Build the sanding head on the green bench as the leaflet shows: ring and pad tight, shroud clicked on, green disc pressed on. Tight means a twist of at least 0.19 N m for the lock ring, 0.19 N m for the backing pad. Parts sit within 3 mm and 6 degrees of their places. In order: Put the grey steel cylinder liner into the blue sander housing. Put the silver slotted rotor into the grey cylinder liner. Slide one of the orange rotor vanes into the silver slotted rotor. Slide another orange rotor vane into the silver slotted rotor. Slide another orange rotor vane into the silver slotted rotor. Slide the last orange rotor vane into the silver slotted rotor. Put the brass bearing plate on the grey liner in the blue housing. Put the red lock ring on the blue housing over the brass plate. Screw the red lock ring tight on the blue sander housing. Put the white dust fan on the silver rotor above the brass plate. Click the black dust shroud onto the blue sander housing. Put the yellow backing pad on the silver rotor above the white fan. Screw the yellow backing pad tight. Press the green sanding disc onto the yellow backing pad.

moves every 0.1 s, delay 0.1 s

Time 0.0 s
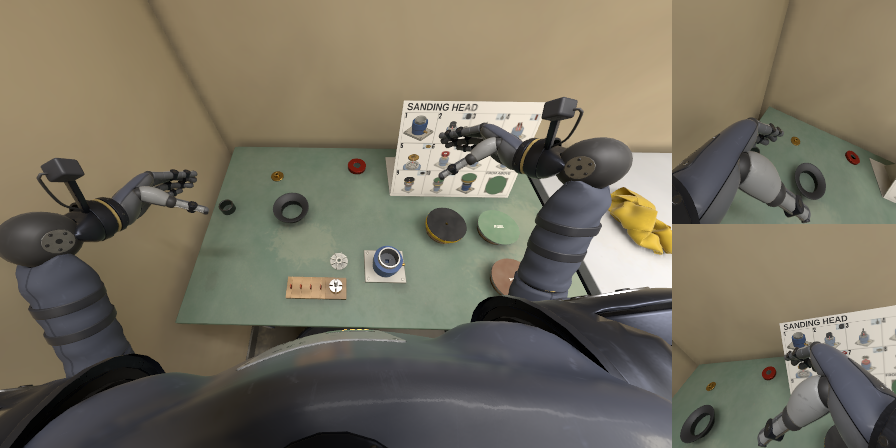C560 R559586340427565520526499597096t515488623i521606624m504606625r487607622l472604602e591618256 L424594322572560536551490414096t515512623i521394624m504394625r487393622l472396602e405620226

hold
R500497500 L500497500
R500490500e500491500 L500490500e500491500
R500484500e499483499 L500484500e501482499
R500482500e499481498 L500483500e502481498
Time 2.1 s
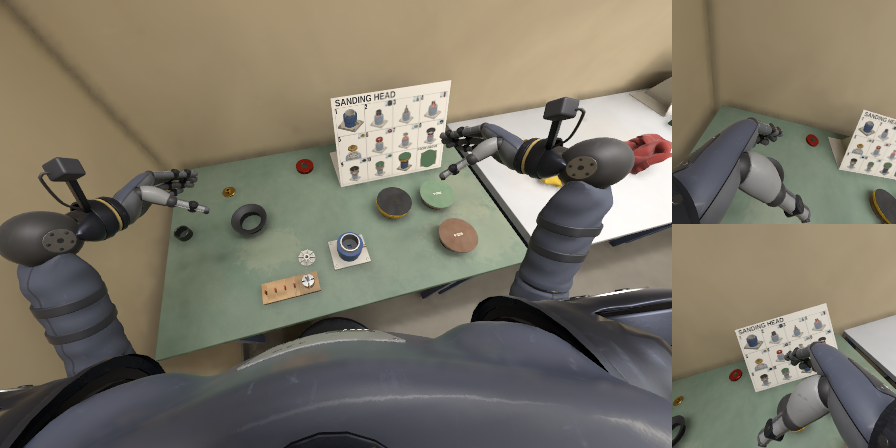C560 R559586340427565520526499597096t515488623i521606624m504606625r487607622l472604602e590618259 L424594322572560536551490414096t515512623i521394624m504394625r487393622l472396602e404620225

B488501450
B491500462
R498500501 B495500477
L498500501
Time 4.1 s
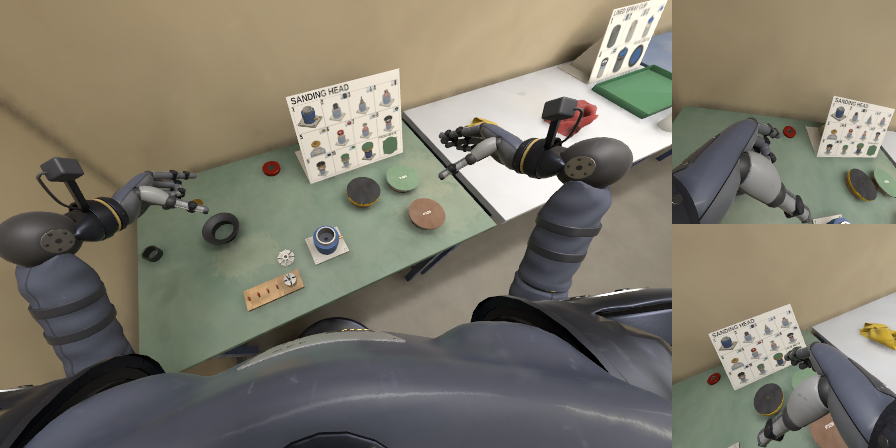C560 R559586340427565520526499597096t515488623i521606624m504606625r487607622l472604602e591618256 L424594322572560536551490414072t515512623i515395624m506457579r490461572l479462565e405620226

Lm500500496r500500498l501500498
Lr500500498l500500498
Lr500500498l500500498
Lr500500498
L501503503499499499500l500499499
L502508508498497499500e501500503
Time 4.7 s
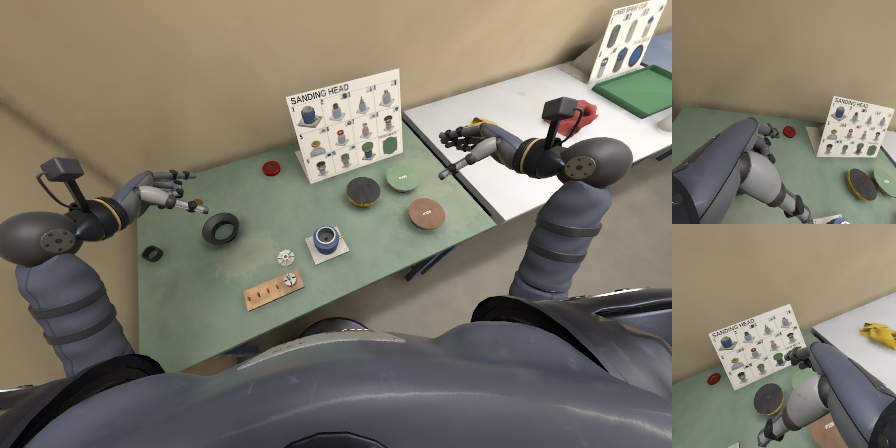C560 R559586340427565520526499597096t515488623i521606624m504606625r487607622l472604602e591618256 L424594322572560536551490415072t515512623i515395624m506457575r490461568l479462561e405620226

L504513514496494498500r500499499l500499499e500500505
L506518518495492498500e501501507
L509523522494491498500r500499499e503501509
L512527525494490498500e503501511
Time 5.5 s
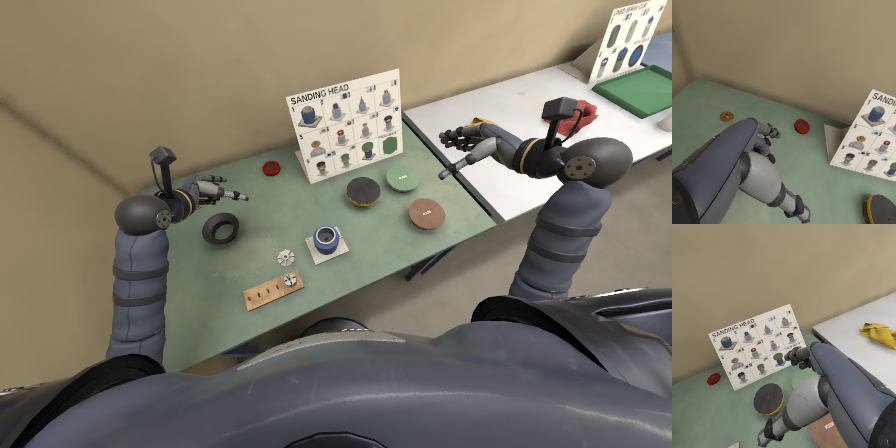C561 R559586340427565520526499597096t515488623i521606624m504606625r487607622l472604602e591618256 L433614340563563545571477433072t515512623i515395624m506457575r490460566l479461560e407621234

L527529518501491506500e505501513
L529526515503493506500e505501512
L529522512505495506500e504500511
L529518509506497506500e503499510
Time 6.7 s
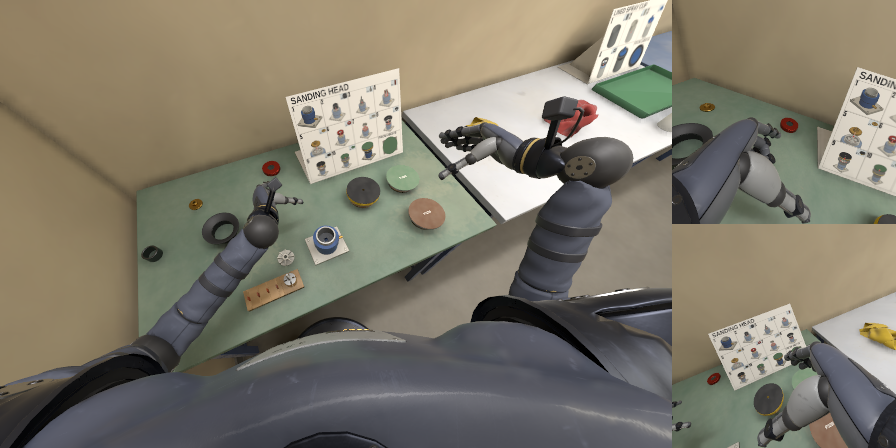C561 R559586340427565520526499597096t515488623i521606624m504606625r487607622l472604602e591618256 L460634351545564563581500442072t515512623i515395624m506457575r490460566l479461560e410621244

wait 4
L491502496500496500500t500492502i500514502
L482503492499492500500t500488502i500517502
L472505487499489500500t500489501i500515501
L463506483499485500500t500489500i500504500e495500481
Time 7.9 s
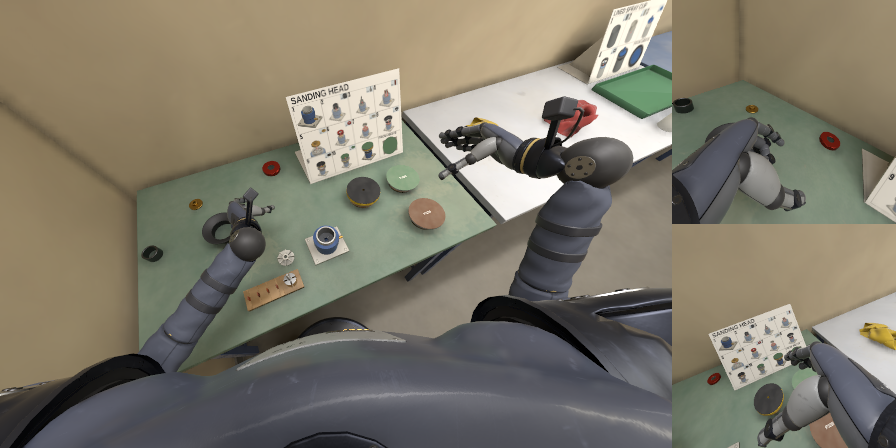C560 R559586340427565520526499597096t515488623i521606624m504606625r487607622l472604602e591618256 L438638342524565572595499469046t515496625i515414626m506457574r490460566l479461560e408622233

L456508481498481500500m500500501r500500501e500500485
L456508481499481500500t500496500i500506500r501500500e500499487
L456508481499481500500t501480499i502522497m500501497r500500497l500500498e500499489
L455508481498480500500t500499500i500498500m500501500r499500500l500501500e500499491
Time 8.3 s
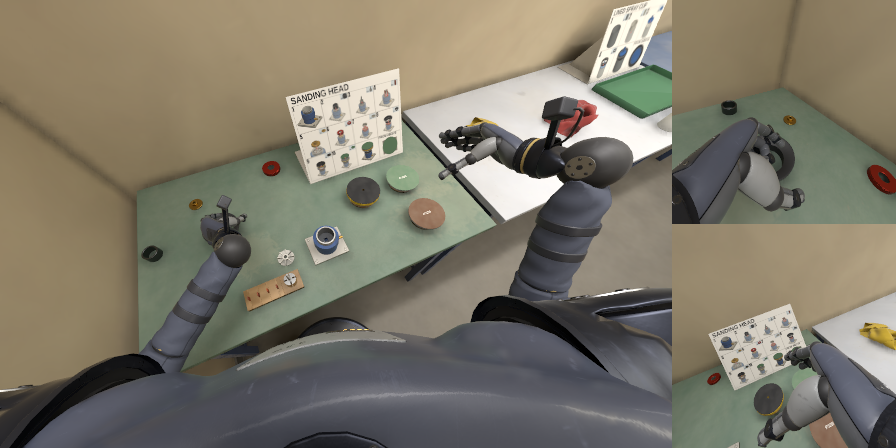C560 R559586340427565520526499597096t515488623i521606624m504606625r487607622l472604602e591618256 L417641334503567574600498497043t515494624i515415626m506456574r490460566l479461560e407621226

L455508481498480500500m500500501r500500501l500500501e500500494
L456508481499481501500l500500501e500500495
L456508481498481501500e500500497
L455508482498481500500t500502500
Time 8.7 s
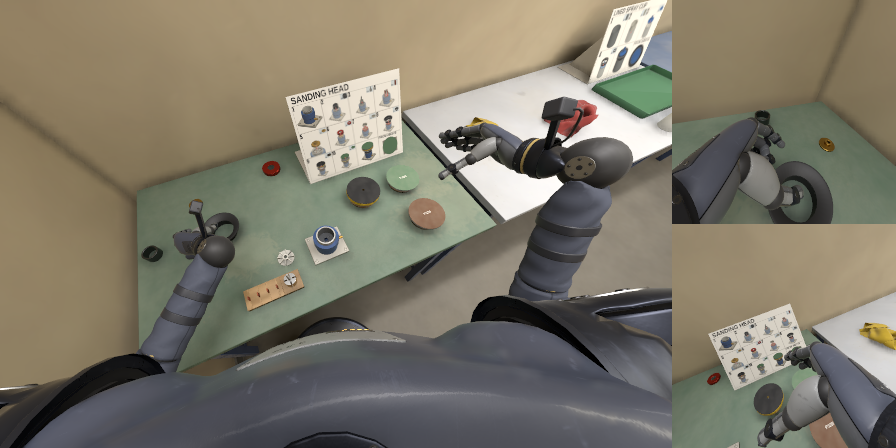C561 R559586340427565520526499597096t515488623i521606624m504606625r487607622l472604602e591618256 L396645326482568571596498526041t515491624i515414626m506457574r490460566l479461560e407621222

L456508482499481500500
L457508482499481500500e499500504
L459507484499482500500e496499507
L461506485498483500500e497499508
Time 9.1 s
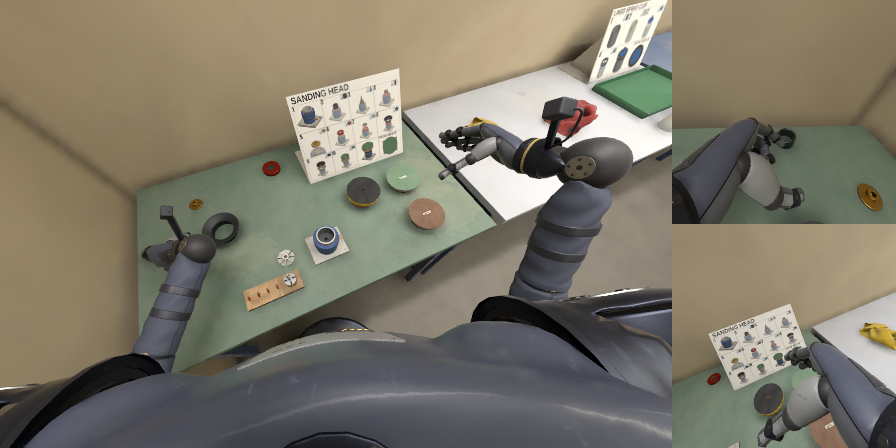C560 R559586340427565520526499597096t515488623i521606624m504606625r487607622l472604602e591618256 L376648317463570561585499553044t515493624i515413626m506456575r490460566l479461560e407621222

L467506487498486500500e498499508
L472505490499488500500e498499508
L478507493499491500500
L483509497500494500500
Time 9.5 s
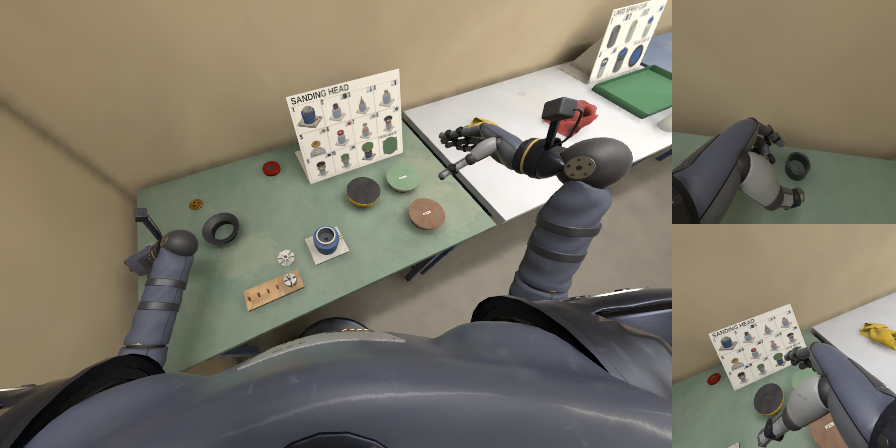C560 R559586340427565520526499597096t515488623i521606624m504606625r487607622l472604602e591618256 L360651311451571551571500570044t515493624i515413626m506456575r490460566l479461560e405621226

L489510501500497500500
L494510503
L498506502
L500502501
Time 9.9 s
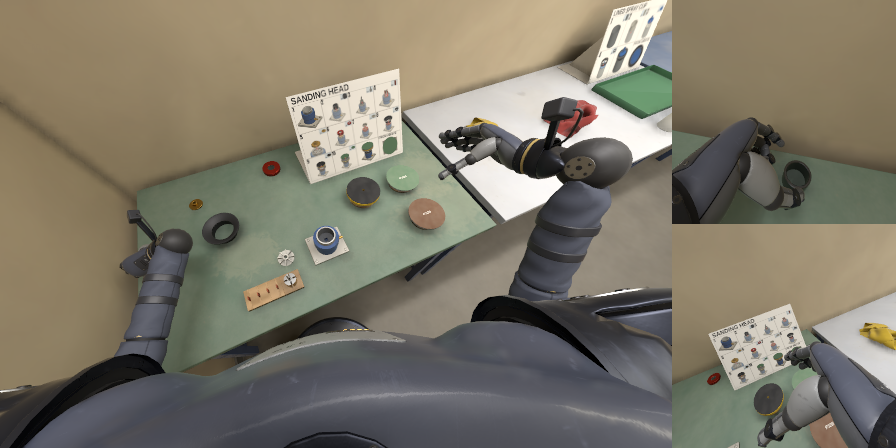C561 R559586340427565520526499597096t515488623i521606624m504606625r487607622l472604602e591618256 L355656311448571547567500574044t515493624i515413626m506456575r490460566l479461560e406621228

hold
L500500500
L499501501
L497508505
L495515508
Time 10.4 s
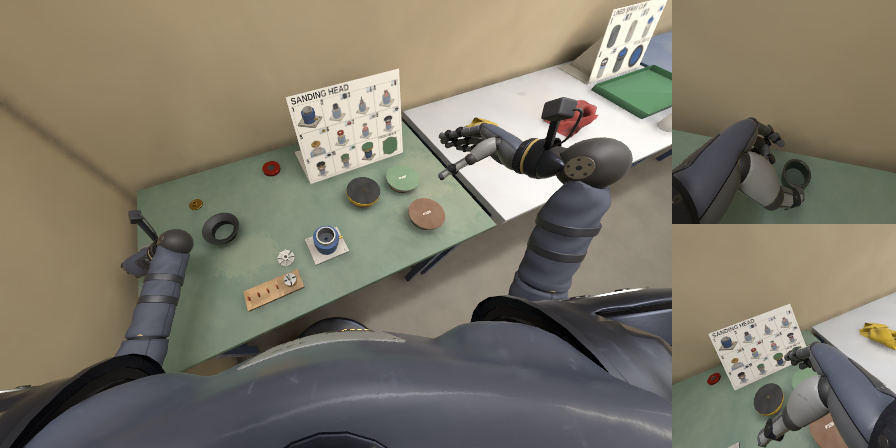C560 R559586340427565520526499597096t515488623i521606624m504606625r487607622l472604602e591618256 L354656312448571547568500574044t515493624i515413626m506456575r490460566l479461560e406621229

L495516508
L495513506t500496500i500502500
L496508504i500503500
L497505501t500496500i500503500
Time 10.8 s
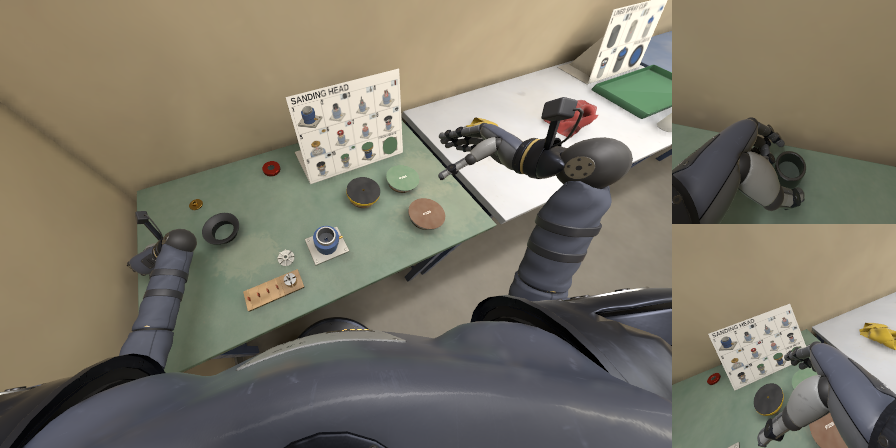C561 R559586340427565520526499597096t515488623i521606624m504606625r487607622l472604602e591618256 L352663315448571547568500574043t515493624i515413626m506456575r490460566l479461560e407621233

Lt500496500i500504500
L500500500i500504500
Lt500497500i500504500
Lt500497500i500504500
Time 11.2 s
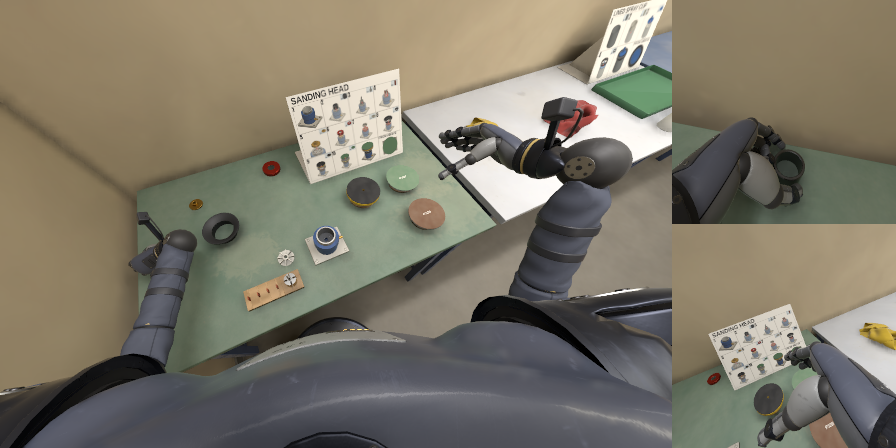C560 R559586340427565520526499597096t515488623i521606624m504606625r487607622l472604602e591618256 L352664315448571547568500574036t515488624i515418626m506456575r490460566l479461560e407621234

Lt500497500i500505500
Lt500496500i500505500
Lt500496500i500506500
Lt500501500i500506500
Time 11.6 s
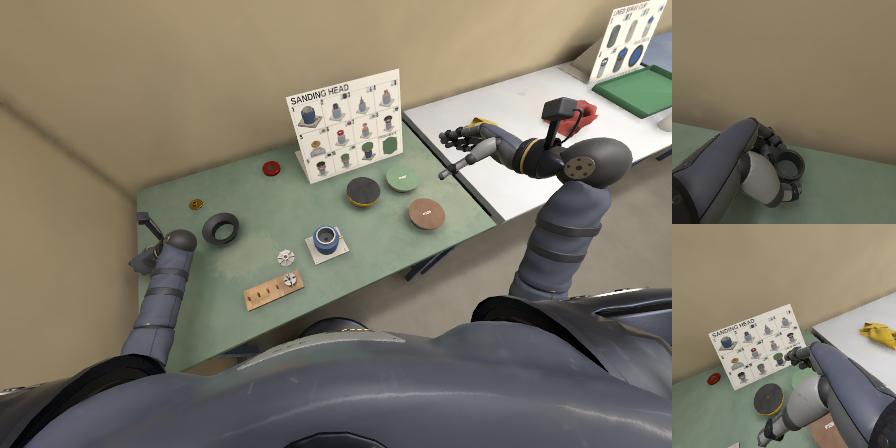C560 R559586340427565520526499597096t515488623i521606624m504606625r487607622l472604602e591618256 L352664315448571547568500574030t515485624i515423626m506456575r490460566l479461560e407621233

Lt500497499i500505499m500500499r500500499
Lt501488498i501512497m500500497r500500497l500500498
Lt501478496i502518495l501500497
Lt501477496i502520495m500500497r500500497
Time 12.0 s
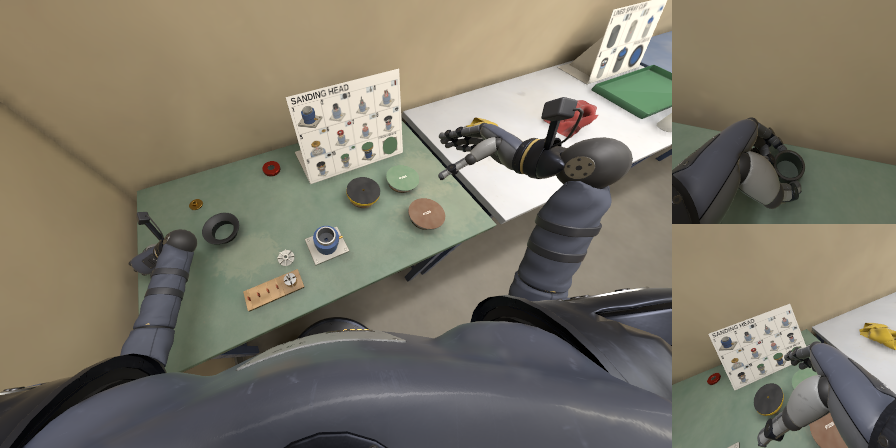C560 R559586340427565520526499597096t515488623i521606624m504606625r487607622l472604602e591618256 L352664315448571547568500574028t515484624i515427625m506456573r490460565l479461559e407621233

L500497500t501476495i502520495m500500497r500500497l501499497
L501487500m500500497e495498498
L503477500t502477495m500500497r500500497l500500498e493497496
L514476501500505500500i503521495m500500497r500500497l500500498
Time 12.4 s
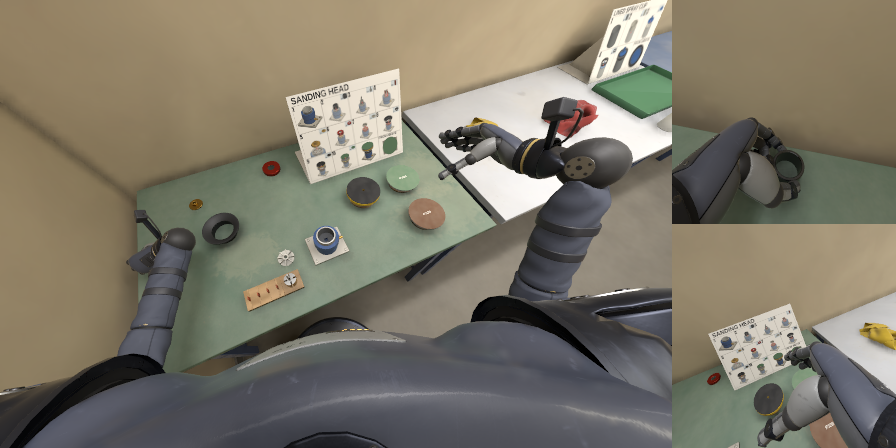C561 R559586340427565520526499597096t515488623i521606624m504606625r487607622l472604602e591618256 L352660315448571547568500574027t514483624i514427625m506456569r491460561l479460555e406621233

L528481502500511500500
L540486503500515500500m500500497r500499497l500499498
L548489503501517500500e503501479
L551491504501519500500m500500497r499499498l500499498e501499480
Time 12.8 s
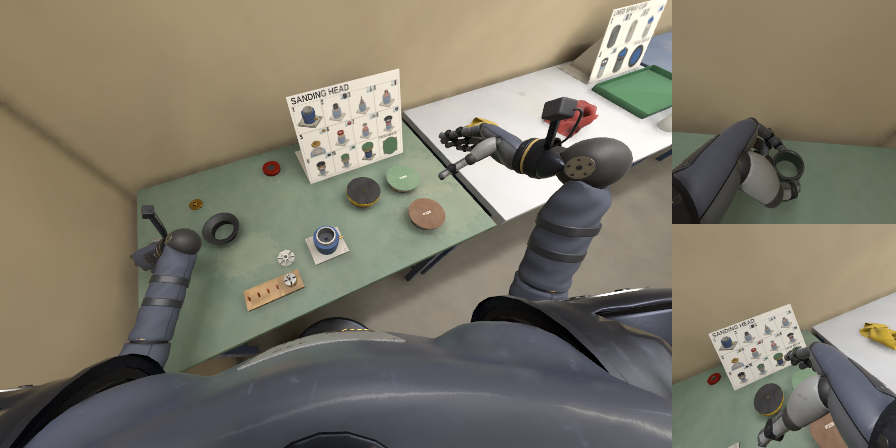C560 R559586340427565520526499597096t515488623i521606624m504606625r487607622l472604602e591618256 L366653317457571556579500561027t515483624i515427625m506456566r491459558l479460553e406621227

L551492504500519500500e501499483
L550492504500518500500e502499486
L551491505500518500500m500499499r500498499l500499499e503500489
L552491505500518500500e503500492
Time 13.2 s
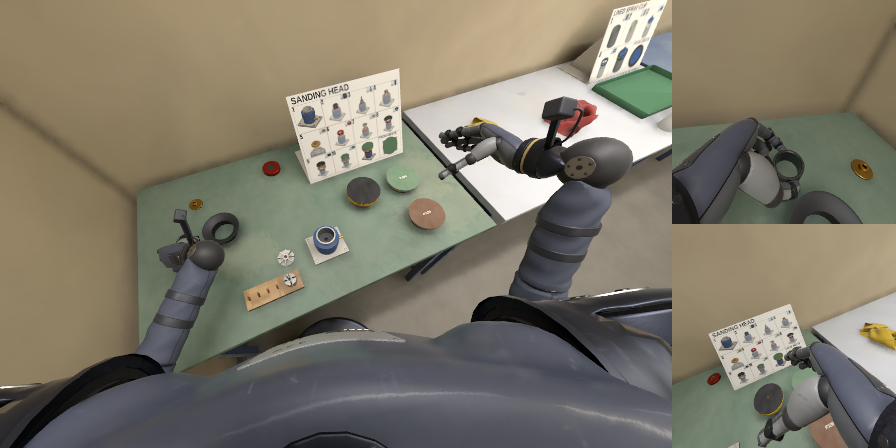C561 R559586340427565520526499597096t515488623i521606624m504606625r487607622l472604602e591618256 L389649318474571566593500537027t514483624i515427625m506456563r490459557l478459551e407621219

L551492504500518500500e502500494
L551492504500518500500e503501496
L551492504501518500500e504502498
L551492504501518500500e504502501
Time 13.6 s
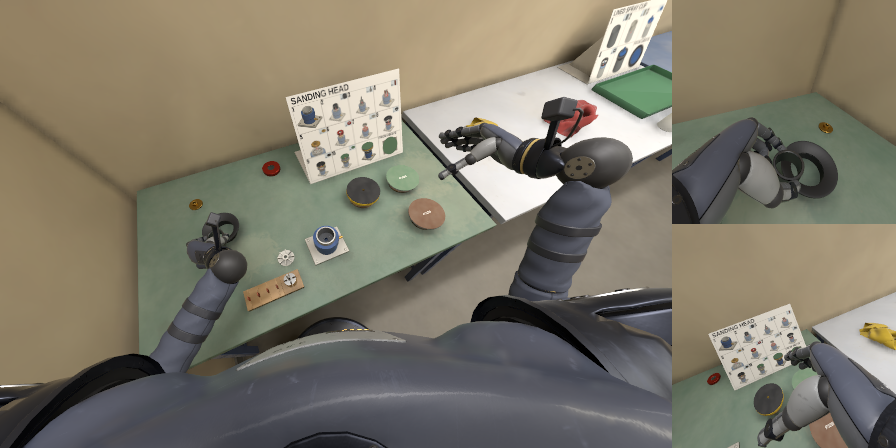C560 R559586340427565520526499597096t515488623i521606624m504606625r487607622l472604602e591618256 L413645320493571570599500510027t515483624i515427625m506455563r490457556l478458551e408621217

L552492504500517500500e506503503
L552491503500517499500e507504505
L551492502500517499500e507504506
L550492500500517500500e507503506
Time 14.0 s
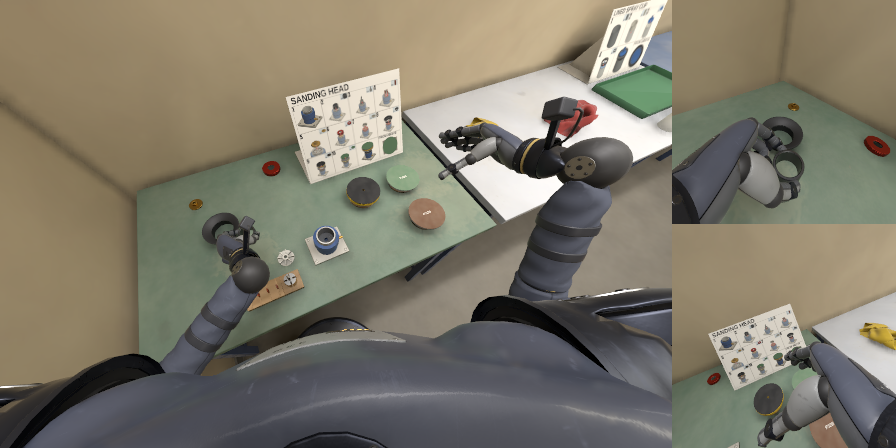C561 R559586340427565520526499597096t515488623i521606624m504606625r487607622l472604602e591618256 L436642321511571570599500484027t515483624i515427625m506455563r490457556l478458551e411622218

L550491499500517500500e508503506
L548492495500518500500e505502504
L546492493500519499500e503502503
L543491491500518499500e502501503
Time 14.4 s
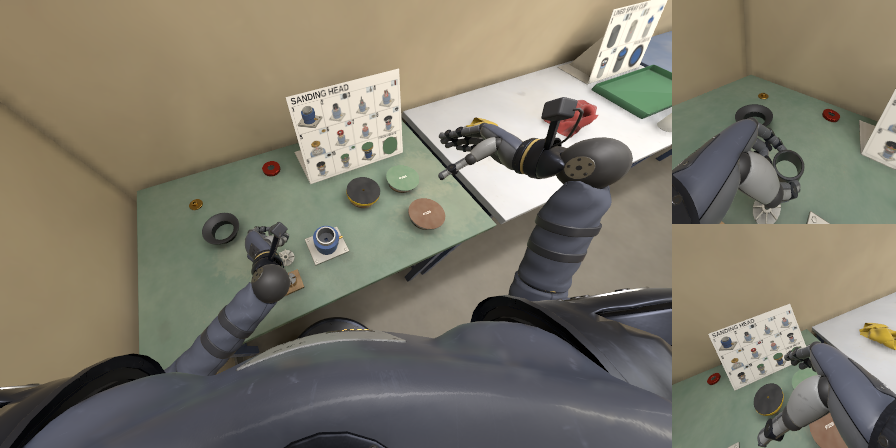C561 R559586340427565520526499597096t515488623i521606624m504606625r487607622l472604602e591618256 L459638320529571564591500459027t514483624i515427625m506455563r490457556l478458551e415624221

L539492490500516500500e502501504
L534493490501514500500e501501504
L528495491500512499500e501501503
L521498494500509499500e501500503
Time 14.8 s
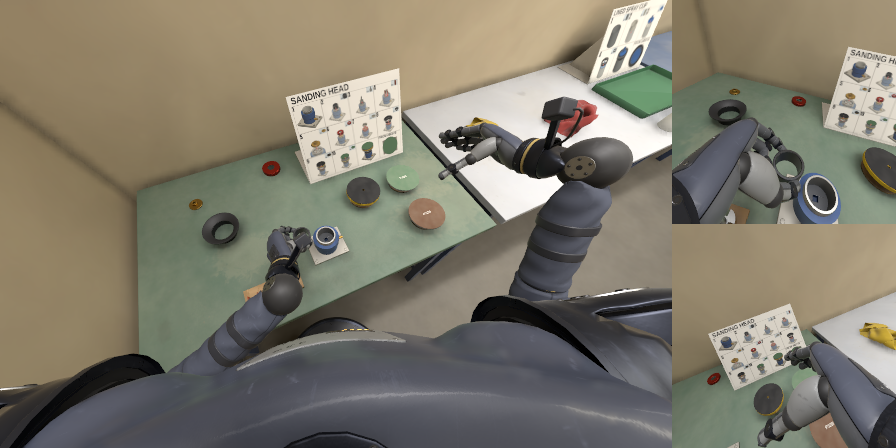C561 R559586340427565520526499597096t515488623i521606624m504606625r487607622l472604602e591618256 L476635315543571556579500439027t515483624i515427625m506455563r490457556l478458551e416625222

L515502496500507500500
L508507498
L502509499
L500506499
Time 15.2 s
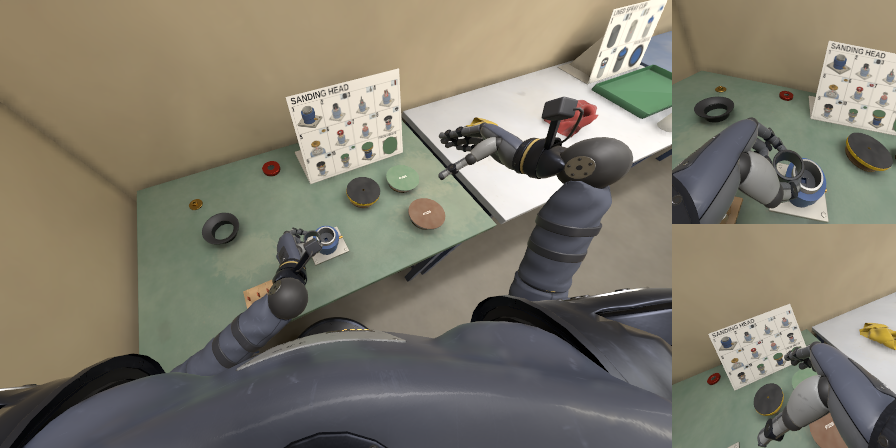C561 R559586340427565520526499597096t515488623i521606624m504606625r487607622l472604602e591618256 L481637313547571552574500433027t515483624i515427625m506455563r490457556l478458551e416625223

L500502499
hold
hold
L505501506497500502500
L510502511495500505500
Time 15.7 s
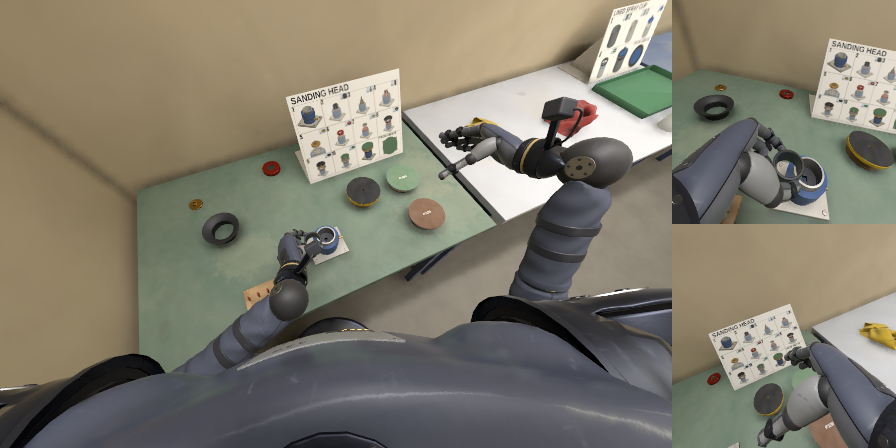C561 R559586340427565520526499597096t515488623i521606624m504606625r487607622l472604602e591618256 L482638313547571552574500433027t515483624i515427625m506455563r490457556l478458551e416625222

L513502516493500507500
L515503517491500507500
L515503516492500506500e524503528
L512502512494500506500
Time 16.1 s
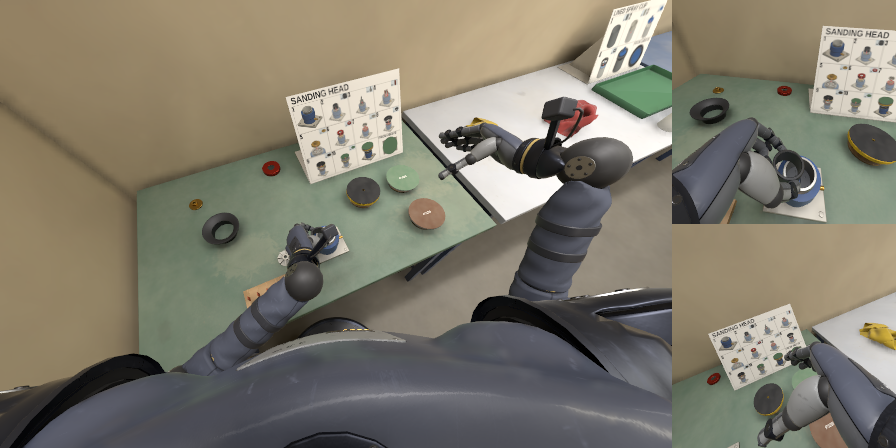C561 R559586340427565520526499597096t515488623i521606624m504606625r487607622l472604602e591618256 L487640319541580545574500433027t515483624i515427625m506455563r490457556l478458551e426627232

L508501509495500505500
L505501506497500503500
L502503503
L501506500
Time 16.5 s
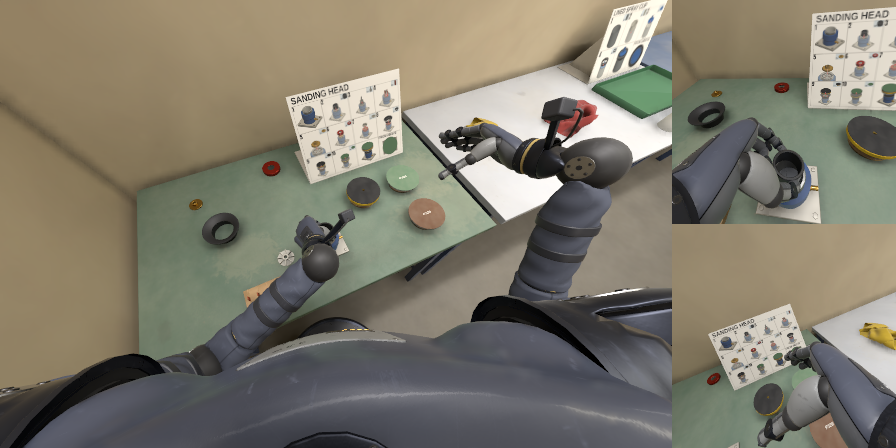C561 R559586340427565520526499597096t515488623i521606624m504606625r487607622l472604602e591618256 L491641323535586539574500433027t515483624i515427625m506455563r490457556l478458551e433628239

L499506499503500497500
L499504499506500494500
L498502498506500494500
L498501498505500495500
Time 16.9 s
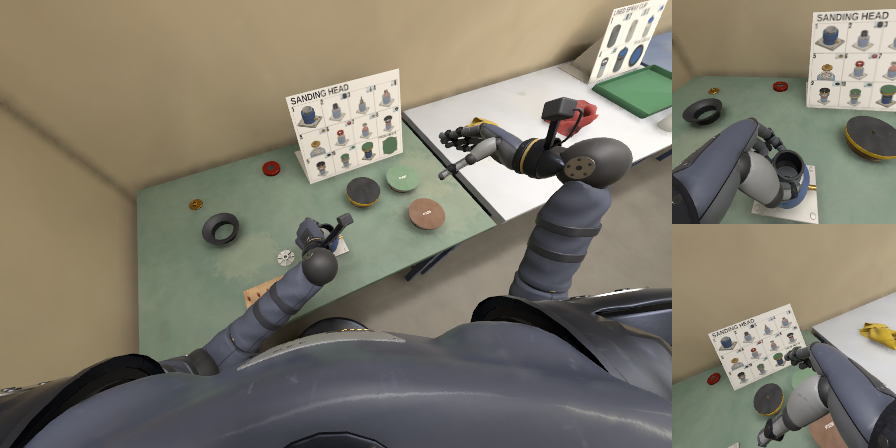C561 R559586340427565520526499597096t515488623i521606624m504606625r487607622l472604602e591618256 L491643324538582542574500433027t515483624i515427625m506455563r490457556l478458551e431628237

L499501498506500495500
L499502498507500494500
L499502498506500494500
L498502498505501496500
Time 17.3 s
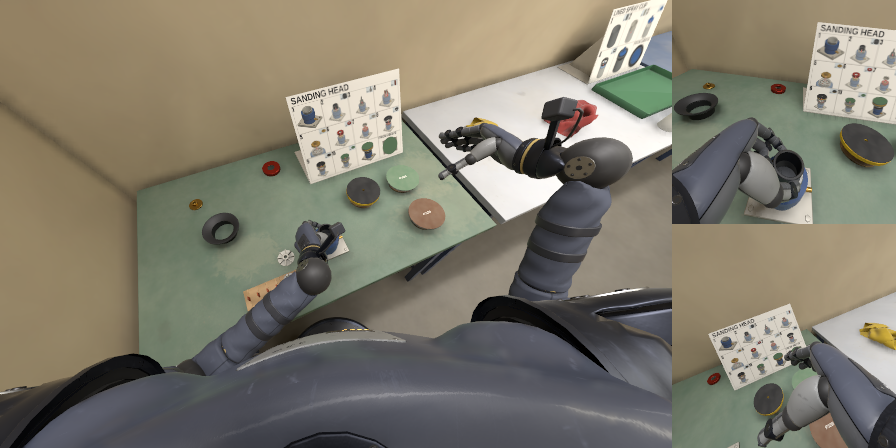C561 R559586340427565520526499597096t515488623i521606624m504606625r487607622l472604602e591618256 L490644323545575549574500433027t514483624i515427625m506455563r490457556l478458551e427628232

L499503499503500498500
L499505500
L500506500
L500505500
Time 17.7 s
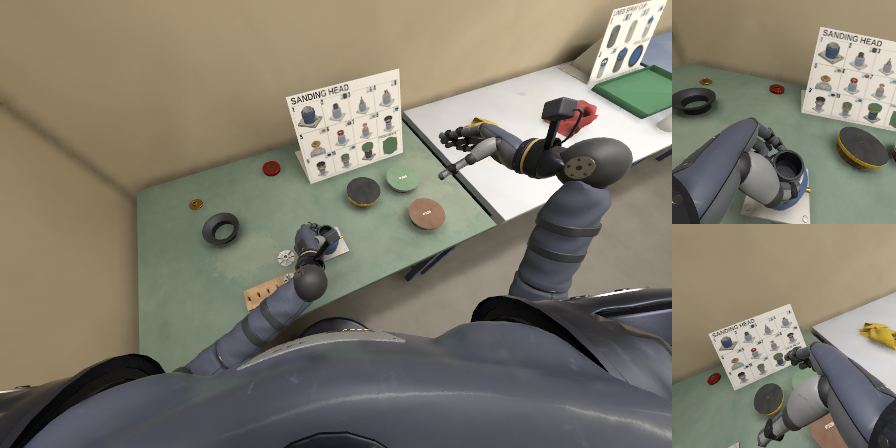C560 R559586340427565520526499597096t515488623i521606624m504606625r487607622l472604602e591618256 L490645323548571552574500433027t514483624i515427625m506455563r490457556l478458551e425627230

L499503500
hold
L500501500
hold
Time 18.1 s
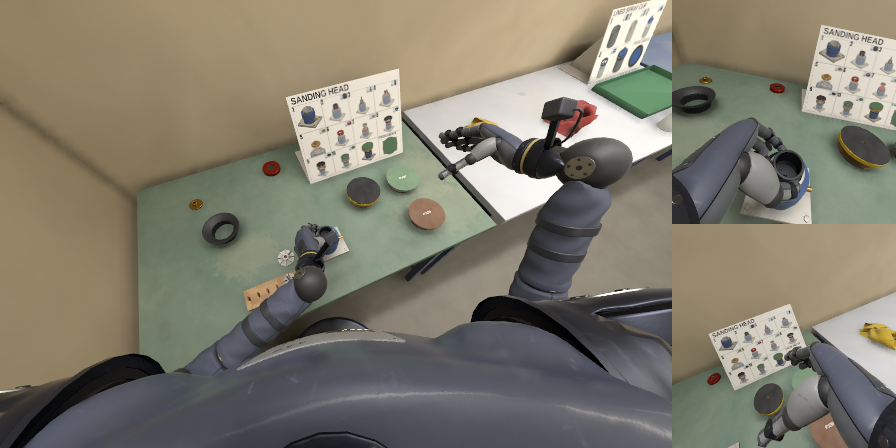C560 R559586340427565520526499597096t515488623i521606624m504606625r487607622l472604602e591618256 L490647323548571552574500433027t514483624i515427625m506455563r490457556l478458551e425627229

Lt502483497i502516497
Lt501494499i501506499
L499500500t500501500i500499500
Lt500502500i500498500e497500503
Lt500503500i500497500
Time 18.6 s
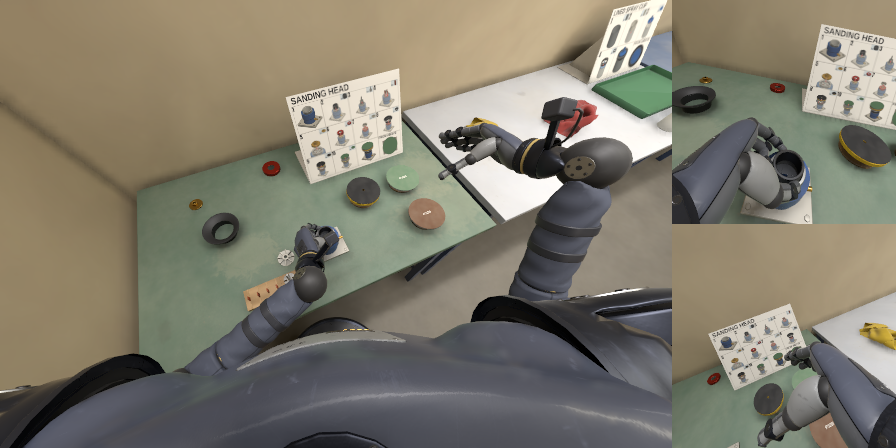C561 R559586340427565520526499597096t515488623i521606624m504606625r487607622l472604602e591618256 L490647323547571552574500433030t514485624i515425625m506455563r490457556l478458551e425627229

Lt500504500i500496500
Lt500506500i500492500m500501505r500502504l500502504
Lm500502507r500501504l500501503
Lm500502508r500502507l501502506
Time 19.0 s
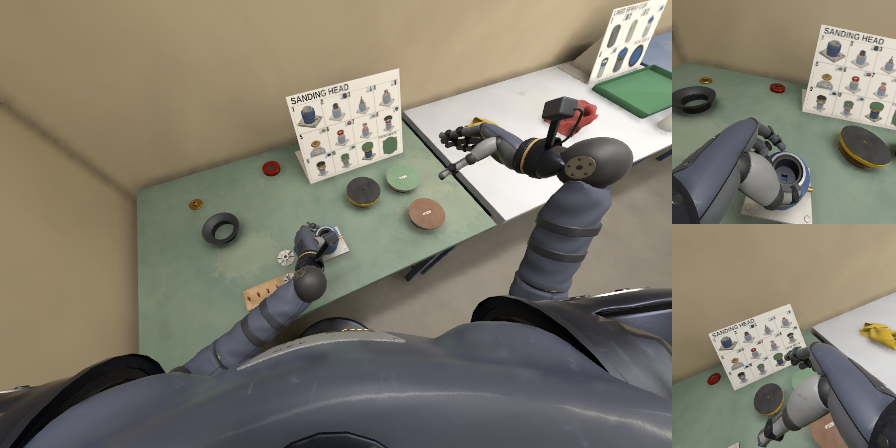C560 R559586340427565520526499597096t515488623i521606624m504606625r487607622l472604602e591618256 L490646323548571552574500433037t514489624i515419625m506456565r490458558l478459553e424627230

Lt501501500m500500506l500500503
Ri499500500m500493500r500499500 Lm500499504r500500504l500500503
Ri497500500m500467494r500480501l501492504 Lm500499503r500500502l500500502
Ri495500500m501445473r501448487l503463506 Lr500500502
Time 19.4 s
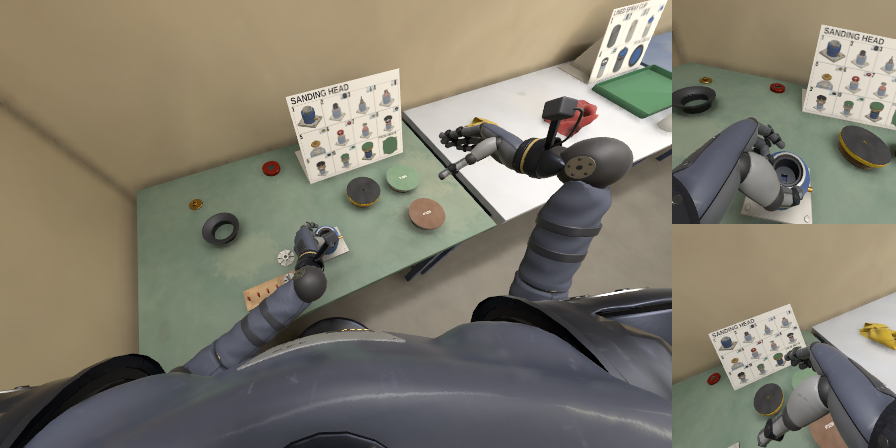C561 R559586340427565520526499597096t515488623i521606624m504602625r487606622l472604602e591618256 L490647323548571552574500433040t515491624i515416625m506457573r490459564l478460557e424627230

Ri495500500m502449457r502437457l507439486
Rm502472461r502458447l506447460 Lr500500501l500500501
Rr502486461l505473456
Rm500497492r501499487l501496474
